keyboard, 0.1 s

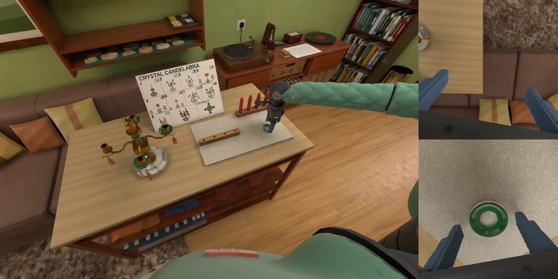R 295 659 628, 0 100 0, 9 0 100, 76. L -723 145 290, 0 100 0, -99 0 -16, 110. Base. Head -9 50. Camera 701, -3 77 63, 100 4 0

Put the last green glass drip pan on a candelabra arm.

R> f5
